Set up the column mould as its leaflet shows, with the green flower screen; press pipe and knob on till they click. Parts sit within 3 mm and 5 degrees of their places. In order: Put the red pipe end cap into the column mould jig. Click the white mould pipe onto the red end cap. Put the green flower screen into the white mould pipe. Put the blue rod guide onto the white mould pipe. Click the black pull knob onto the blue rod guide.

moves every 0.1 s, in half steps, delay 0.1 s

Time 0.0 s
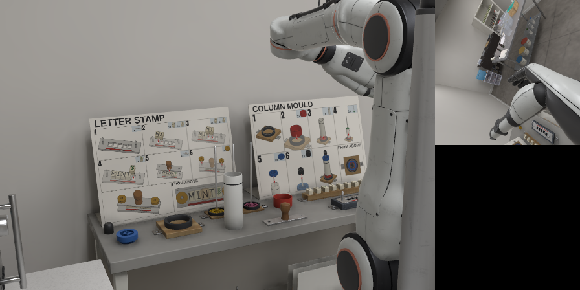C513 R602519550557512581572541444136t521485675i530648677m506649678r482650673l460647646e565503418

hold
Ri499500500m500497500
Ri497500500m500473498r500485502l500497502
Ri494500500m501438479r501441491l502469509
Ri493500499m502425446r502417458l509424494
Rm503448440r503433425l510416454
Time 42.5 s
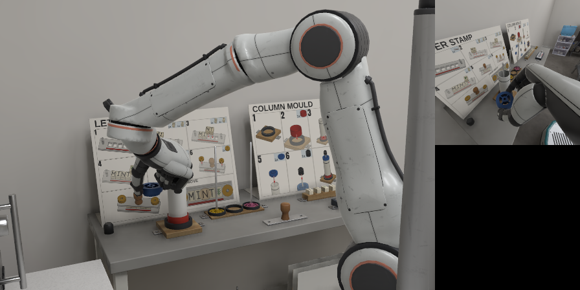C513 R462586535464581546579500562031t521530676i521602678m509563594r486559584l469557576e547505434

R570416526498498498500
R564426534
R556432538500500500500
R542450536
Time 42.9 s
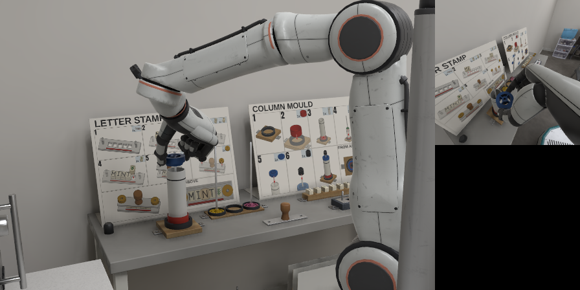C513 R476570541463582544578501563031t521530676i521602678m509563594r486559584l469557576e558503429

R526466530
R512480526
R502490518
R498498512
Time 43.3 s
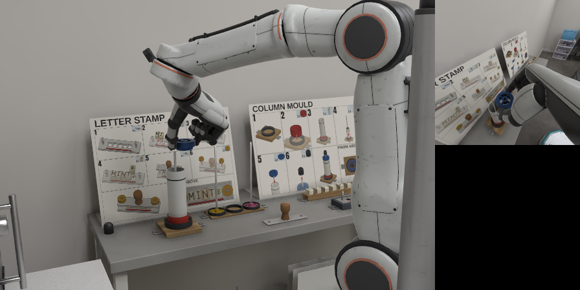C513 R479565546463582544578501563031t521530676i521602678m509563594r486559584l469557576e558503429

hold
hold
R502498498
hold
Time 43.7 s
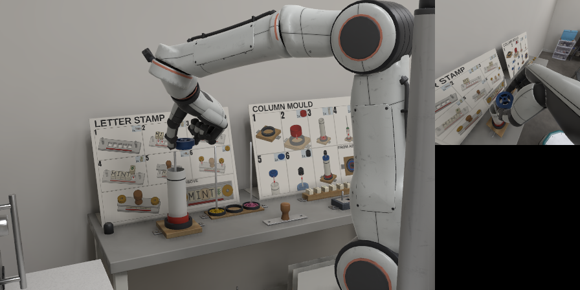C513 R479565547464582545578500563031t521530676i521602678m509563594r486559584l469557576e557503430

hold
R496500506
R488502516
R480508526
R476510532
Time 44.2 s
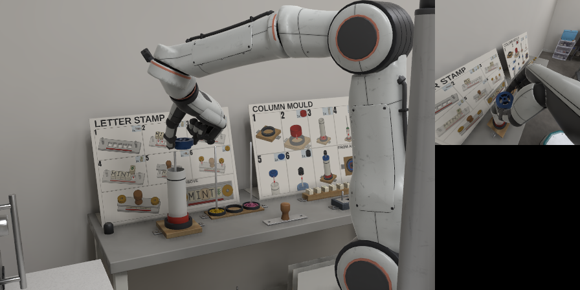C513 R477565549464582545578500563031t521530676i521602678m509563594r486559584l469557576e556503431

R478510530
R484508522
R494510510
R500512502
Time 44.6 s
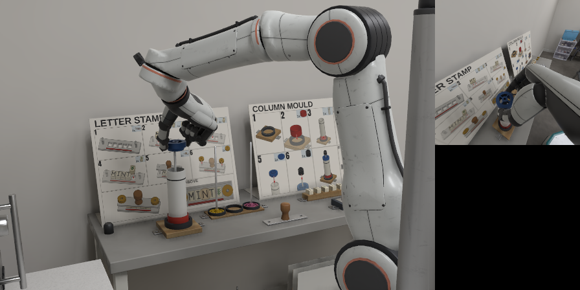C513 R472568555464582544578500563031t521530676i521602678m509563594r486559584l469557576e550505436

R502514498
R502512498
R502512500
R504510500
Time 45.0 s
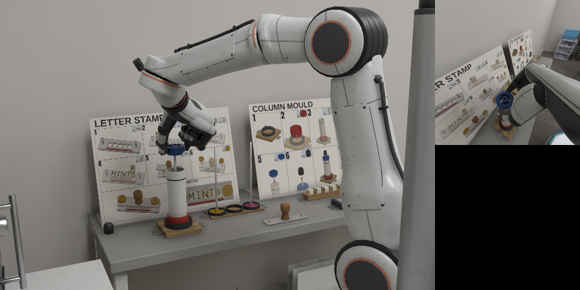C513 R472571556464582545578500563031t521530676i521602678m509563594r486559584l469557576e549505437

R504506498
R502500498
R502498500500502500500
R502498500
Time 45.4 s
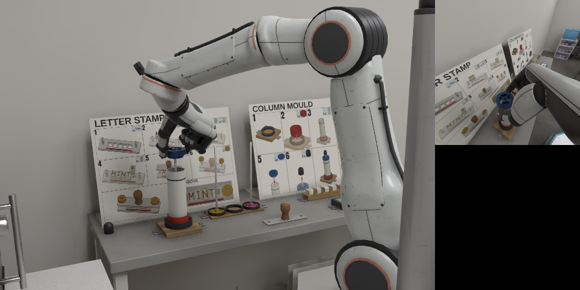C513 R472572556464582545578500563031t521530676i521602678m509563594r486559584l469557576e549505437

hold
hold
R502506498
R502516498
